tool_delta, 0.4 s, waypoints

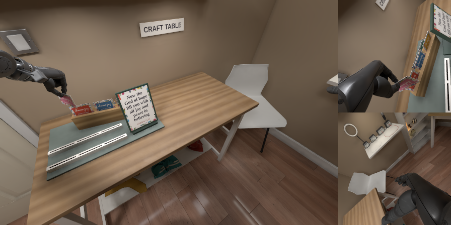R 395 184 228, -6 47 88, 89 42 -16, 96, tips 15 -12 123, 21 106 124, 4 106 125, -13 107 122, -28 104 102. L -436 298 453, -20 97 15, -26 10 -96, 0, tips 16 -39 124, 18 -50 125, 6 -45 63, -10 -43 56, -22 -42 51. Base. Camera 536, -1 67 74, 100 2 0

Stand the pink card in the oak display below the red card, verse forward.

R500500500500500500500 L483481505487494450500t502491497i501509496m500500500r500500500l500500500 B500500500
